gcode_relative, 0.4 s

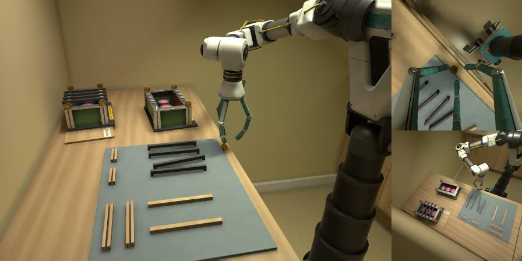R 314 -276 52, 0 0 -100, -21 98 0, 47, tips 0 -30 200, 26 15 199, -25 15 200. Base. Camera 683 558 521, -26 -86 -44, -96 28 1

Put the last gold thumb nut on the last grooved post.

G91 G1 X0.1 Y0.2 Z-26.5 A0.0 B0.0 C0.0 S26.9
M100 (thumb) 0.0 11.5 0.0
M100 (index) -10.3 -6.1 0.1
M100 (middle) 9.3 -5.2 0.1
